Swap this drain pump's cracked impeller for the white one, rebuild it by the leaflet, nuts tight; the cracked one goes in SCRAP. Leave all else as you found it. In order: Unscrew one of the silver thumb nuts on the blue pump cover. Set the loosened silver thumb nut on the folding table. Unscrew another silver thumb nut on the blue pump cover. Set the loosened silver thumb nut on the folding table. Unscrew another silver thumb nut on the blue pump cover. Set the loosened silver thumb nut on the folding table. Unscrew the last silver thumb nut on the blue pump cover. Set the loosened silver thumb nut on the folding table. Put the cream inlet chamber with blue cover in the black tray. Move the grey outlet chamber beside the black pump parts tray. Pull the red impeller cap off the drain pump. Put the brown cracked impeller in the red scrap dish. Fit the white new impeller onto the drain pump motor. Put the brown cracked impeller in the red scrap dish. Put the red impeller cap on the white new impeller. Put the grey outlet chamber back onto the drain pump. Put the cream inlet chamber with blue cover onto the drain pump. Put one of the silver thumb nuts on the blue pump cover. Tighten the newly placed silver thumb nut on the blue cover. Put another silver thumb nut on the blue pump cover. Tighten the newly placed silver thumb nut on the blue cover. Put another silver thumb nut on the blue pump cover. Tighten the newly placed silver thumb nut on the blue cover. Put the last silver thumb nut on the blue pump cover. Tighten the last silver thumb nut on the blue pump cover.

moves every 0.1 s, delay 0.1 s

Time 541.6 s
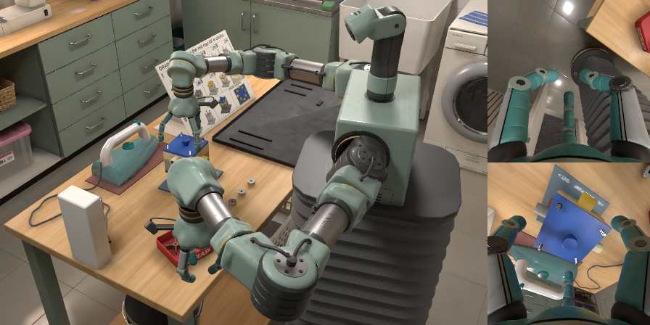C535 R458717606497600500456499410133t500425646i565538647m435537647e522670637 L479705453500600500452500587037t500527646i523487646m477487646e519655396

R518487499500478500500t500512500i490494500m510494500
R523493498501472500500i490494500m510494500
R526497498501468500500t500509500i490494500m510494500
R527499497501466500500t500505500i490494500m510494500
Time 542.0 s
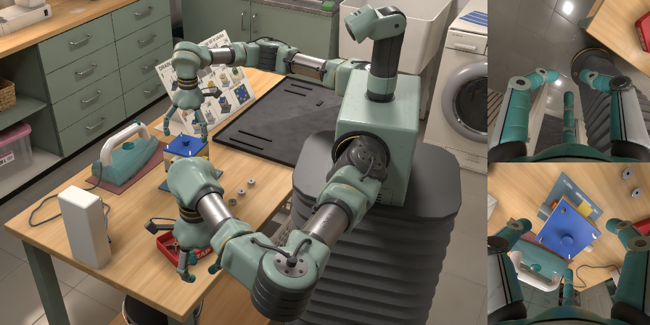C535 R462712606497600500474499403115t500435646i557533647m443533647e525665640 L479705453500600500452500587037t500527646i523487646m477487646e519655396

R528499498501465499500t500504500i490494500m510494500
R528499497501465499500t500505500i490494500m510494500
R528499498501465499500t500507500i490494500m510494500
R528499497500465500500t500509500i490494500m510494500
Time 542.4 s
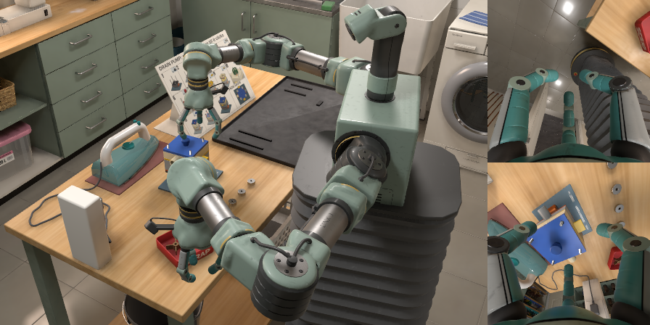C535 R470712605498600500511500401093t500441646i545526647m455526647e529664645 L479705453500600500452500587037t500527646i523487646m477487646e519655396

R528499497500465500500t500509500i490494500m510494500
R528499497500465500500t500509500i489494500m511494500
R528499497501465500500t500511500i489494500m511494500
R528499498501465499500t500512500i489494500m511494500
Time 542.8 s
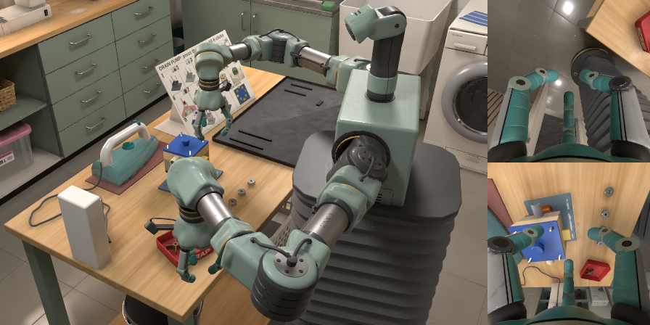C535 R478712604498600500546501411067t500452646i534519647m466519647e533662649 L479705453500600500452500587037t500527646i523487646m477487646e519655396

R528499498501465499500t500512500i494496500m505497500
R528500498500465499500t500512500i495497500m505497500
R528503497500465500500t500512500i497498500m504498500
R527508497500465500500t500503499i494496498m507496498
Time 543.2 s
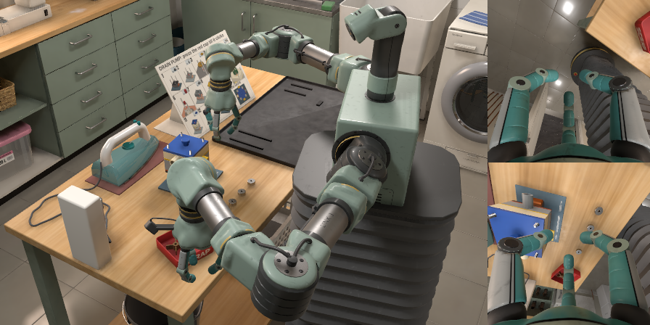C535 R487712603498600500575501434043t500467647i524514647m476514647e537660652 L479705453500600500452500587037t500527646i523487646m477487646e519655396

R528518497501465500500t500512495i481489491m519489491
R528529497501464500500t500503499i496498498m505497498e511516507
R528542498500465499500t500514496i487493493m513492493
R527551498500465499500t500498503i510506505m490506505
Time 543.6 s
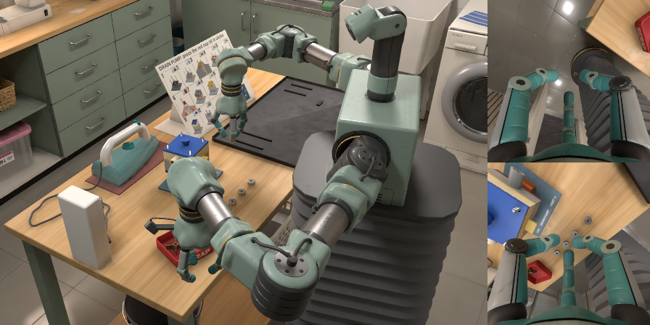C535 R495717602498600500594502467016t500478644i511506642m489506642e541661655 L479705453500600500452500587037t500527646i523487646m477487646e519655396

R527556498500465499500
R527557497500465500500i511506505
R526554497500467500500t500497501
R523548497500471500500m498501500
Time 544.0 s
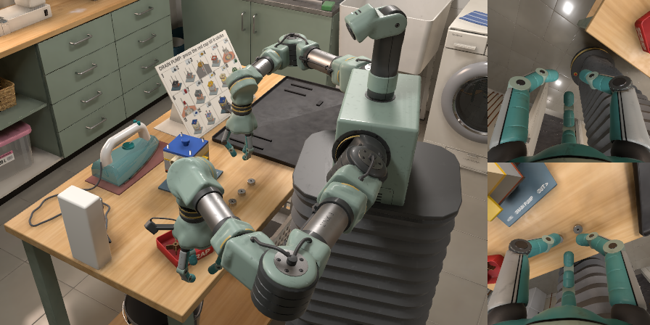C535 R502733601499600500600501504029t500477646i520511646m481511646e545670657 L479705453500600500452500587037t500527646i523487646m477487646e519655396

R518537498500478500500
R513526499500484500500
R508514500
hold
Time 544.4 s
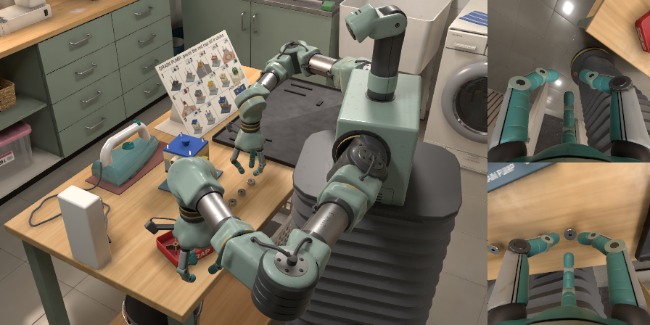C535 R508746600499600500595500531032t500475647i521512647m479512647e547676658 L479705453500600500452500587037t500527646i523487646m477487646e519655396

hold
R502500500
hold
hold
R502503499
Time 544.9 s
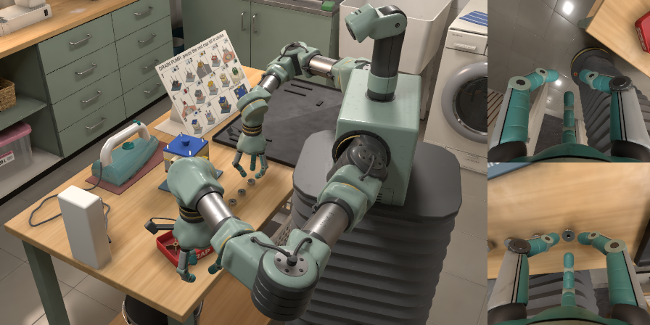C535 R509748600499600500594501534033t500475647i521512647m479512647e548677658 L479705453500600500452500587037t500527646i523487646m477487646e519655396

R502508499
R502516499
R502522500
R501523500
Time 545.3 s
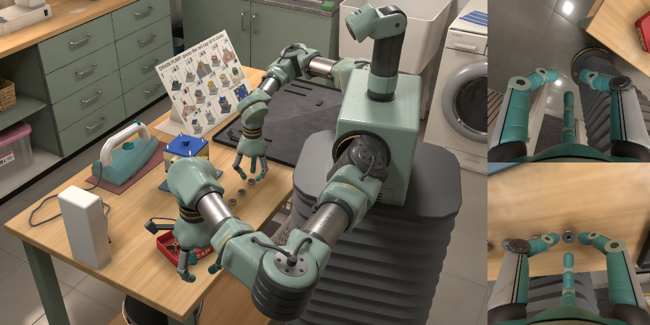C535 R509751600499600500594500534033t500475647i521512647m479512647e547678658 L479705453500600500452500587037t500527646i523487646m477487646e519655396

R501519500500499501500t500504500i496498500m503498500
Rt500505500m504498500
R501505501500500501500t500505500i496498500m504498500
Rt500505500i495497500m504498500
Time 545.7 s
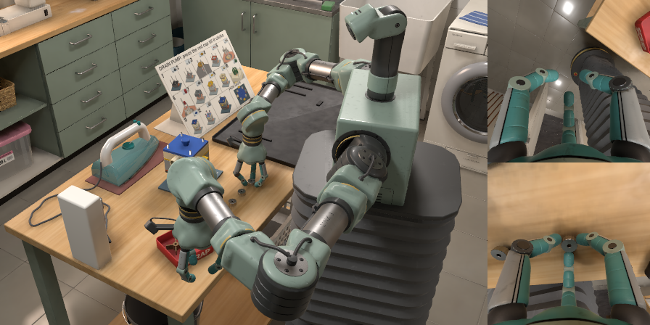C535 R509757600499600500594501535026t500479647i518511647m482511647e548682657 L479705453500600500452500587037t500527646i523487646m477487646e519655396

Rt500505500i498499500m504498500
Rt500500499i500500499m502499500
Rt500506497i492496496m507496496
Rt500511494i485491492m513492492
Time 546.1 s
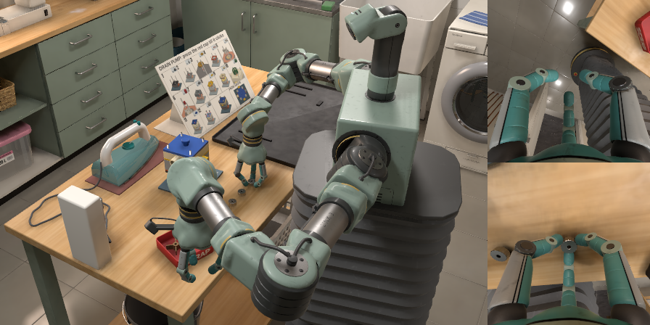C535 R509757600499600500594501534023t500481647i517510647m483510647e548682657 L479705453500600500452500587037t500527646i523487646m477487646e519655396

hold
R501498500
R501494500
R501489500t500510496
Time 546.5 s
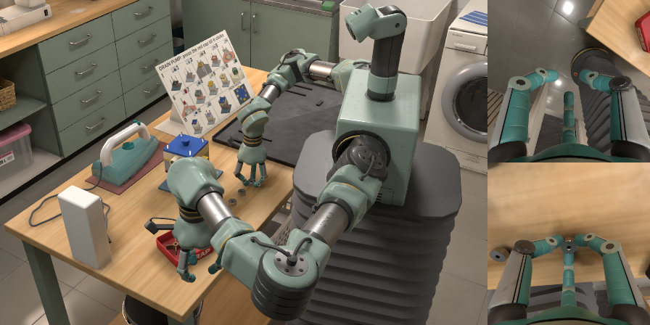C535 R509757600499600500594501534020t500482646i516509646m484509646e548683657 L479705453500600500452500587037t500527646i523487646m477487646e519655396

R501479500500499500500
R500469501500496500500
R495457502500488500500
R489449504500478500500
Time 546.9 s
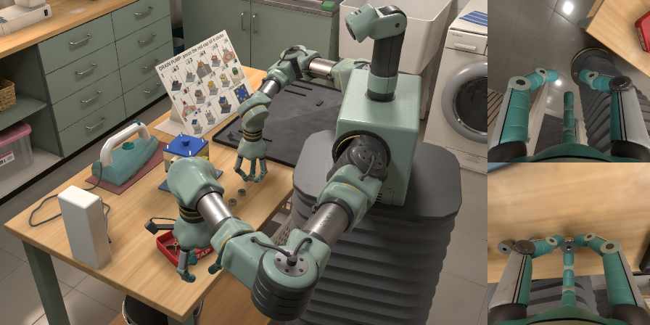C535 R509751600499600500593501536020t500482646i516509646m484509646e548680657 L479705453500600500452500587037t500527646i523487646m477487646e519655396

R481444506501464500500
R474441508501451499500
R469440509501440499500
R465440510501434499500t500512494i485492492m514492492
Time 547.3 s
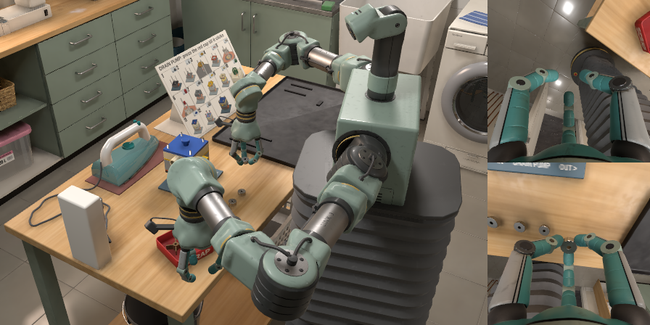C535 R503735601499600500573500568020t500482646i516509646m484509646e545668658 L479705453500600500452500587037t500527646i523487646m477487646e519655396

R463442511500431500500t500513494i483491491m516491491
R463447511500429500500t500515493i481490490m518490490
R463455512500429500500
R463465512501428500500
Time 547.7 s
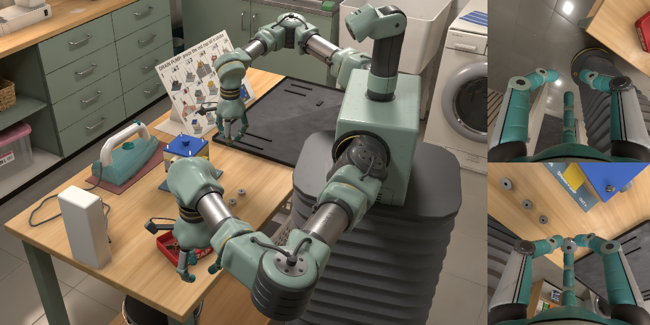C535 R492718605499600500510500599019t500483646i516509646m484509646e542652655 L479705453500600500452500587037t500527646i523487646m477487646e519655396

R462477512501428500500
R463487512501429500500
R465494511501434500500
R469497510500442500500
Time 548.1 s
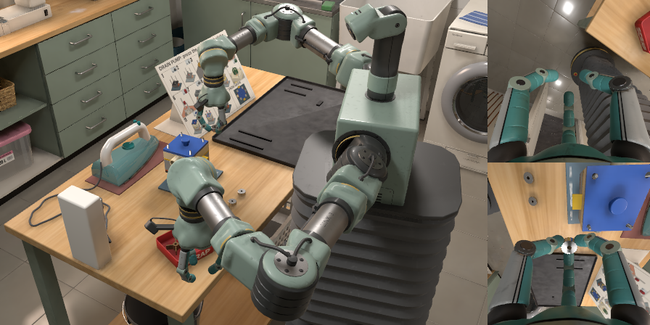C535 R480711608500600500439500580019t500483646i516509646m484509646e537643650 L479705453500600500452500587037t500527646i523487646m477487646e519655396

R477502507500454500500
R484506506500467501500
R492509504500481501500
R497510502t500512495i484491491m515492492
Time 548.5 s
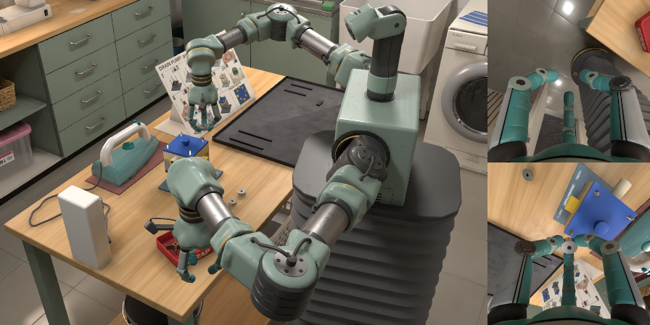C535 R472712610500600500409500542019t500483646i516509646m484509646e533641646 L479705453500600500452500587037t500527646i523487646m477487646e519655396

R500508501t500509496i487492493m513493494
hold
R501501501500499500500
hold
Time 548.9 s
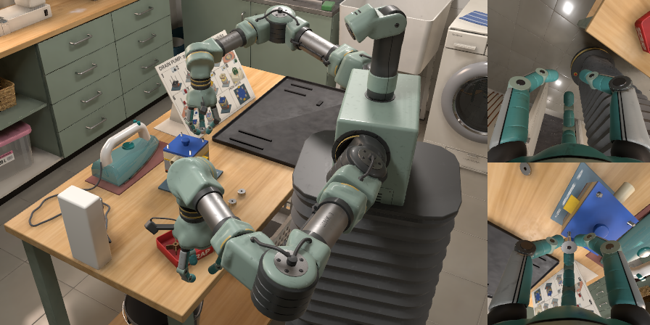C535 R471714610499600500407499538020t500483646i516509646m484509646e532643645 L479705453500600500452500587037t500527646i523487646m477487646e519655396

hold
R502499500
hold
R502501500
R502503500
R502504500
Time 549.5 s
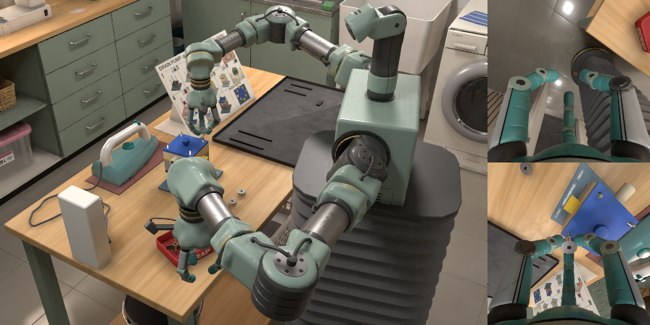C535 R471715610499600500407499537020t500483646i516509646m484509646e532643645 L479705453500600500452500587037t500527646i523487646m477487646e519655396

R501505500
R501505500
R502505500
R502505500
